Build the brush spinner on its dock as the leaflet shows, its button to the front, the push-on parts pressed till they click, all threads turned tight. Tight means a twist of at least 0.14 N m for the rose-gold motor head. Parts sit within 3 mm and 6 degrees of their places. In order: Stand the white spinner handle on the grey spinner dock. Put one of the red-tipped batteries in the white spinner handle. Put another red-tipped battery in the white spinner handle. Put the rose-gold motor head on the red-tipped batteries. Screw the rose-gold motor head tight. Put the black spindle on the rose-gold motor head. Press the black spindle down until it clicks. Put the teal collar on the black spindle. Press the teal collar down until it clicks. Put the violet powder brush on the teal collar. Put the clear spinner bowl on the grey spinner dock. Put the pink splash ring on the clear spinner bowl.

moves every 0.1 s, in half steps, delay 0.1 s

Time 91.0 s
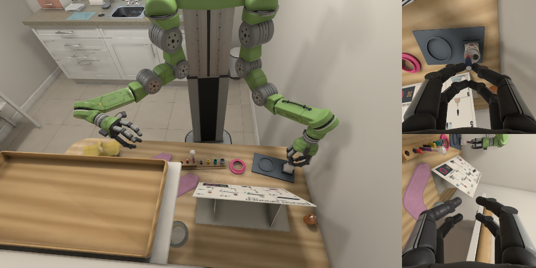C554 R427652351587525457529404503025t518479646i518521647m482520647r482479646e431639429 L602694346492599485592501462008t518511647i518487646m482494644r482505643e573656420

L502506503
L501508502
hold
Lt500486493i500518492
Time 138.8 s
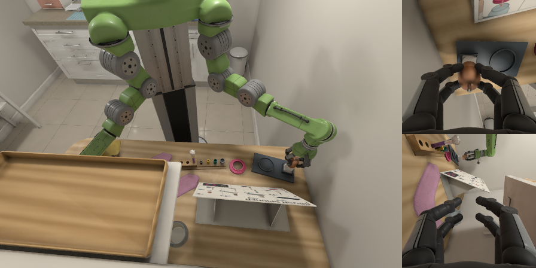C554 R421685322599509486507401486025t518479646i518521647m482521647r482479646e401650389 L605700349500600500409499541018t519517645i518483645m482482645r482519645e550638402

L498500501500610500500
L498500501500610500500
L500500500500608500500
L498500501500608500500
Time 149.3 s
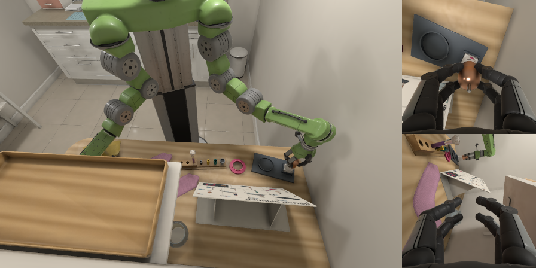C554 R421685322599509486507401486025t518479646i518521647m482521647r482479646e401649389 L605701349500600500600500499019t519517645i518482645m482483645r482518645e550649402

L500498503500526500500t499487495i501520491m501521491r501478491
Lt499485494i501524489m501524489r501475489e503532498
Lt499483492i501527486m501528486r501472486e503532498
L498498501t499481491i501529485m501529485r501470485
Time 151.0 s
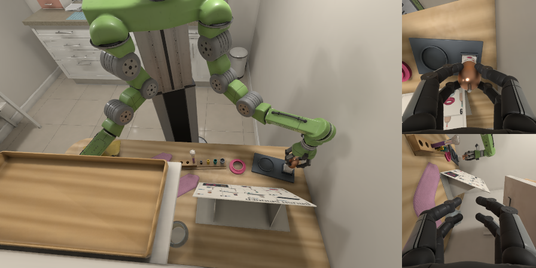C554 R421685322599509486507401486025t518479646i518521647m482521647r482479646e401649389 L605701349500600500595500470018t519517645i518482645m482483645r482518645e550654401

L498498501500518500500
L498498501500518500500
L498498501500500500500i501529486m501529486r501470485
Lt498482492i501529485m501528486r501470485
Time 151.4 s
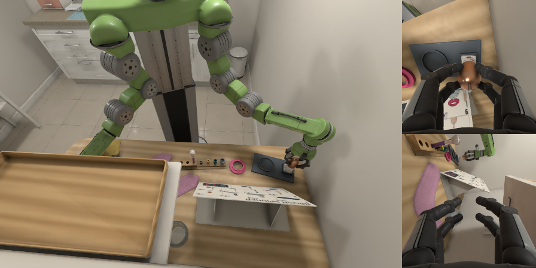C554 R421685322599509486507401486025t518479646i518521647m482521647r482479646e401649389 L605701349500600500591500459019t520517644i518482645m482483645r482518645e550654401

Li501529485m501528486r501470485
Li501529485m501528486r501470485
Li501529485m501528486r501470485
Li501529485m501528486r501470485
L500498503500504500500i501529485m501528486r501470485
L500498503500510500500i502529485m502528486r502470485
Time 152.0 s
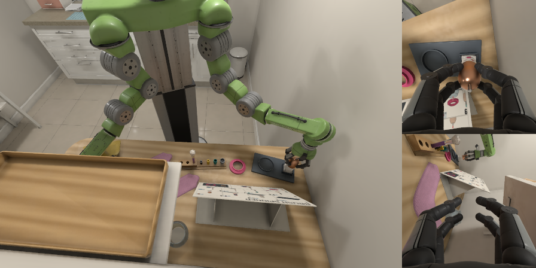C554 R421685322599509486507401486025t518479646i518521647m482521647r482479646e401649389 L605701349500600500592500462019t520517645i518482645m482483645r482518645e550654401

L500498503500510500500i502529485m502528486r502470485
Li502529485m502527486r502470485
Li502529485m502527486r502470485
Li502529485m502527486r502470485
Li502528486m502526487r502471486
Lt499492497i501514495m501513495r501485495
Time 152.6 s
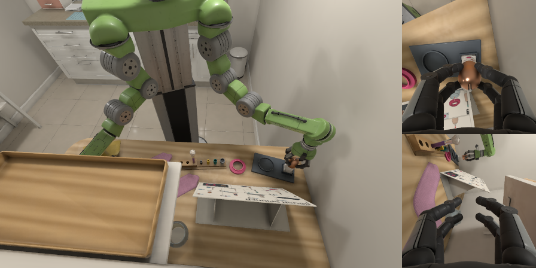C554 R421685322599509486507401486025t518479646i518521647m482521647r482479646e401649389 L605701349500600500591500458020t520517645i518482645m482483645r482519645e550654401

Lt500501500i500501500m500501500r500499500
Li500499500m500499500r500501500
Lt500502500i500499500m500499500r500501500
Lt499502500i500499500m500498500r500501500
Lt499503500i500498500m500497500r500502500
Lt499510500i500491500m500489500r500509500
Lt498512501i500489500m500487500r500511500
Lt499508502i500491501m500489501r500508501
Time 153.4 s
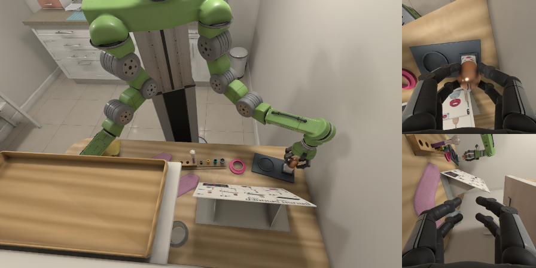C554 R421685322599509486507401486025t518479646i518521647m482521647r482479646e401649389 L605701349500600500590500457030t520523645i518477645m482478646r482523646e551654401

L498498501t499503501i500496501m500496501r500503501
hold
hold
L498494501m500501500
L498488501
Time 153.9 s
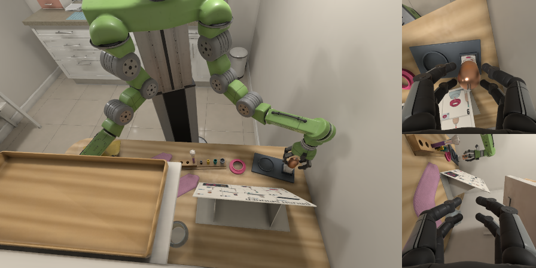C554 R421685322599509486507401486025t518479646i518521647m482521647r482479646e401649389 L605701349500600500590500457047t518531646i518468646m482468647r482531647e551654401

L500478503
L500466503
L497452502499502498500
L491442501
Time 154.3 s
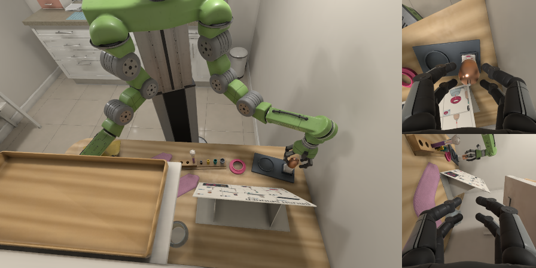C554 R421685322599509486507401486025t518479646i518521647m482521647r482479646e401649389 L605697349500600500590500457047t518531646i518469646m482469647r482531647e551652401

L474446502496508498500
L448456503495516496500
L415474505492524496500
L385492509491532494500
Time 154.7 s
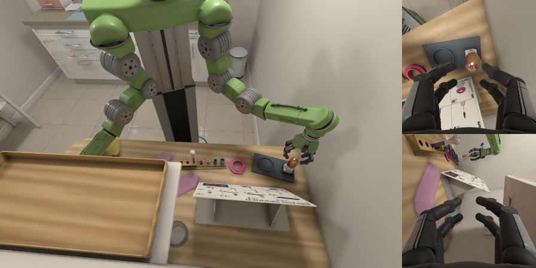C554 R421685322599509486507401486025t518479646i518521647m482521647r482479646e401649389 L600686349503600497587496452047t518531646i518469646m482469647r482531647e547649403

L368510512490538497500
L362520514491540501500
L361526516495540506500
L362530518497540510500
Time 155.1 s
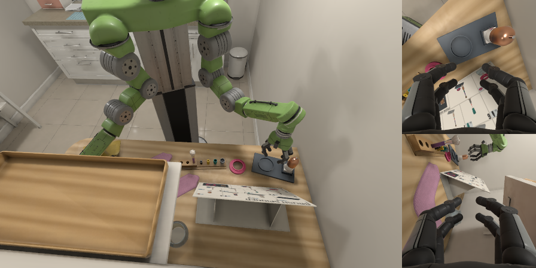C554 R421685322599509486507401486025t518479646i518521647m482521647r482479646e401649388 L574687350504599489572489432047t518531646i518469646m482469647r482531647e530657413

L364532520499540513500
L362532521501542514500
L362530521501542514500
L362530521502540516500
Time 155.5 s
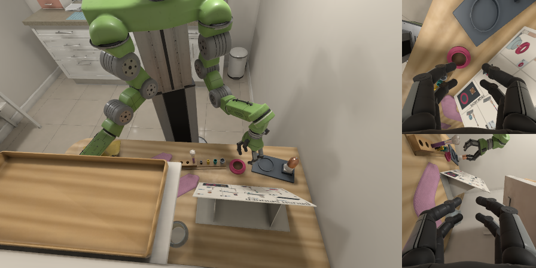C554 R421685322599509486507401486025t518479646i518521647m482521647r482479646e401649388 L545693353494599488550492414047t518531646i518469646m482469647r482531647e518662425

L362530521503538515500
L362528521503538515500
L365526519503538518500
L367526517503536518500
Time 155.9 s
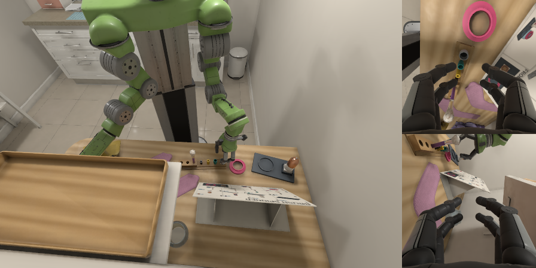C554 R421685322599509486507401486025t518479646i518521647m482521647r482479646e401649388 L516698357483598492525497403047t518531646i518469646m482469647r482531647e512664433

L386526516502530516500
L412526512501522512500
L444522508500514507500
L474518504501506504500
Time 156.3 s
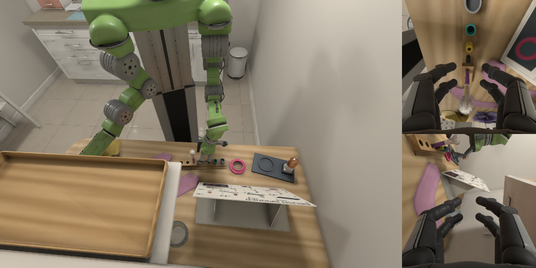C554 R421685322599509486507401486025t518479646i518521647m482521647r482479646e401649388 L492704360473596499504500400047t518531646i518469646m482469647r482531647e510666434

L491510501
L500506503500500503500
L500500503
hold
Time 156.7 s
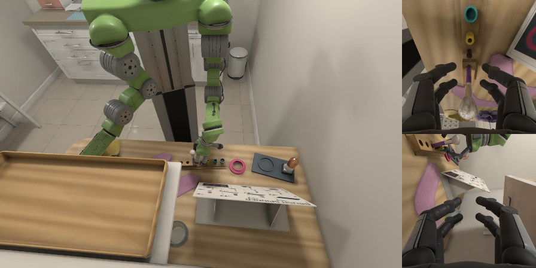C554 R421685322599509486507401486025t518479646i518521647m482521647r482479646e401649388 L488706360471596500501500400047t518531646i518469646m482469647r482531647e510667434

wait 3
L502500503
hold
L502500503
hold
hold
Lr500499500
L501502502t500496500i500505500m500505500r500495500
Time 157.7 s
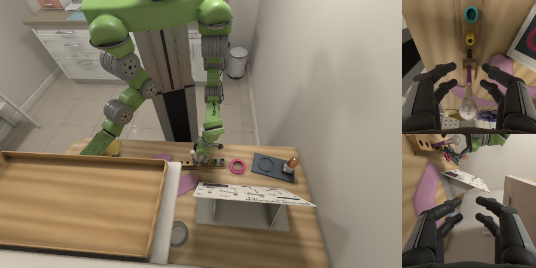C554 R421685322599509486507401486025t518479646i518521647m482521647r482479646e401649388 L488707360470595500501500400047t518531646i518469646m482469647r482531647e510667435

L501506502
L501512502t500496500i500505500m500505500r500495500
L501518502t500496500i500505500m500505500r500495500
L501522502t500496500i500505500m500505500r500496500
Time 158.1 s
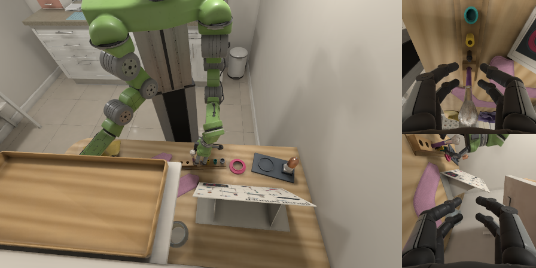C554 R421685322599509486507401486025t518479646i518521647m482521647r482479646e401649388 L488709360470596500501500400037t518527646i518474646m482474647r482526647e510668435

L501526502t500496500
L500530503t500491498i500513496m500513496r500486496
L500532503t500499500i500501500m500501500r500499500
L500526503t500501501
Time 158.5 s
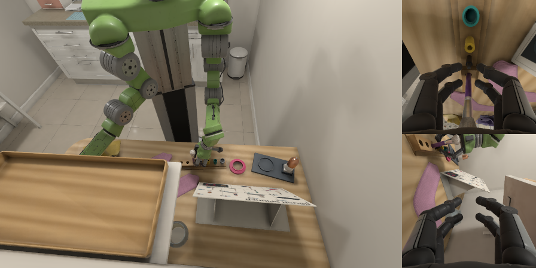C554 R421685322599509486507401486025t518479646i518521647m482521647r482479646e401649388 L488715360470596500501500400021t518519645i518483645m482483645r482517645e510670435

L501516502
L502508503
L502502503
Lr500501500
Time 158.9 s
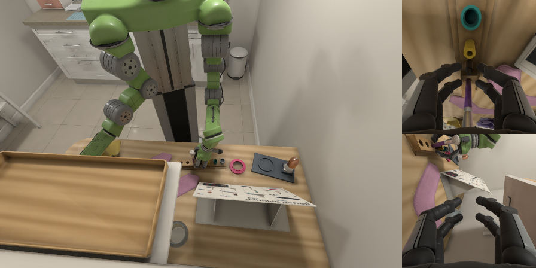C554 R421685322599509486507401486025t518479646i518521647m482521647r482479646e401649388 L488718360470595500501500400028t518522647i518479646m482479646r482521647e510672436

hold
Lt500490500i500509500
Lt500487500i500512500
hold
hold
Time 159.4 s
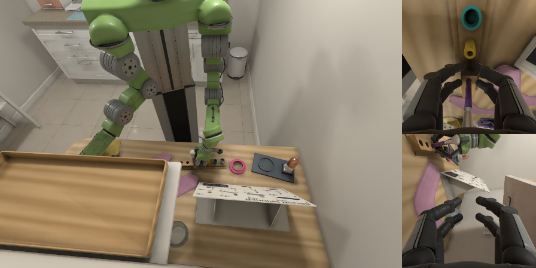C554 R421685322599509486507401486025t518479646i518521647m482521647r482479646e401649388 L488718360470596500501500400011t518513647i518486647m482479646r482522647e510672436

Lt500495498i500508499
Lt500493497i500511498
Lt500491496i500515496
Lt500489495i500517494
